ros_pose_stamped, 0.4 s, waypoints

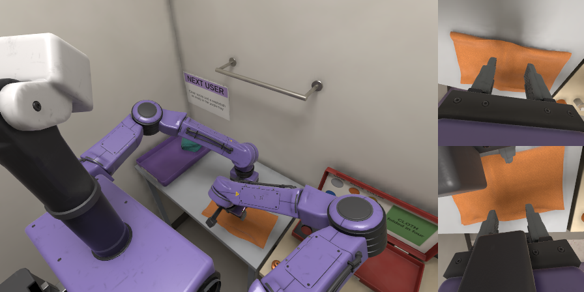R 396 -22 895, 28 1 -96, 6 -100 0, 50. L 489 3 892, -1 0 -100, 5 -100 0, 50. Base. Camera 34 -278 1638, 56 48 -68, 60 -80 -7
right_pose: {position: {x: 0.3957, y: -0.0218, z: 0.8948}, orientation: {x: -0.989, y: -0.028, z: -0.143, w: 0.002}}
right_gripper: {position: 0.0500}
left_pose: {position: {x: 0.4891, y: 0.0029, z: 0.8915}, orientation: {x: 1.000, y: 0.026, z: -0.004, w: 0.001}}
left_gripper: {position: 0.0501}
base: {forward: 0.0000, left: 0.0000, turn_left: 0.000}

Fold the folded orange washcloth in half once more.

right_pose: {position: {x: 0.3968, y: -0.0107, z: 0.8161}, orientation: {x: -0.989, y: -0.025, z: -0.148, w: 0.004}}
left_pose: {position: {x: 0.4902, y: -0.0066, z: 0.8140}, orientation: {x: 1.000, y: 0.022, z: 0.000, w: -0.001}}
base: {forward: 0.0001, left: 0.0000, turn_left: 0.000}
